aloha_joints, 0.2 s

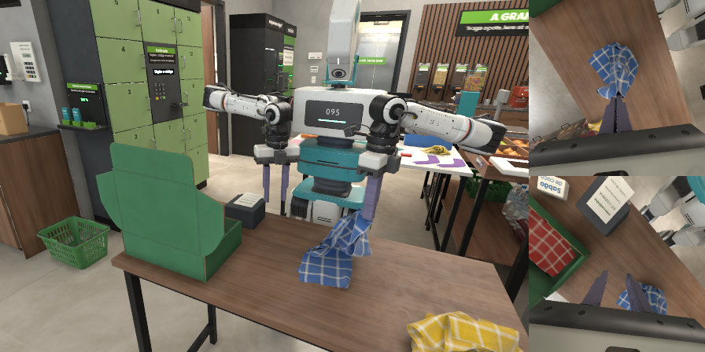R joints 102 29 -97 102 100 -87 34, 435 -94 173, -1 0 -100, -61 79 0, 43. L joints 91 37 -77 90 91 -104 128, 498 186 214, 0 0 -100, -96 27 0, 2. Torso joints 406. Base. Camera 1186 205 558, -85 -38 -36, -42 91 2
[1.590, 0.639, -1.339, 1.575, 1.588, -1.811, 2.233, 0.02, 1.773, 0.499, -1.688, 1.773, 1.746, -1.522, 0.599, 0.33, 0.406, 0.000, 0.000, 0.000]

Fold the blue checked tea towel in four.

[1.660, 0.701, -1.394, 1.615, 1.656, -1.804, 2.327, 0.01, 1.777, 0.477, -1.689, 1.732, 1.754, -1.526, 0.657, 0.36, 0.403, 0.000, 0.000, 0.000]
